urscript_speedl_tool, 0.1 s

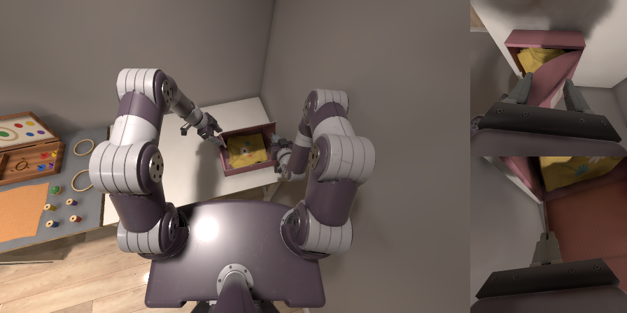R 176 692 472, -18 33 93, -98 -5 -17, 3. L -73 690 468, 49 87 3, -6 0 100, 62. Base. Head 0 62. Camera 1651, 0 88 47, 100 0 0

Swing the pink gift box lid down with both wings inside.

speedl(in_tool([0.040, -0.005, -0.009, 0.01, -0.03, -0.01]), a=5) # right
rq_move(247) # right
speedl(in_tool([0.010, -0.019, 0.025, 0.08, 0.03, 0.14]), a=5) # left
rq_move(87) # left
set_base([0.000, 0.000, 0.00])
set_head([0.00, 0.00])
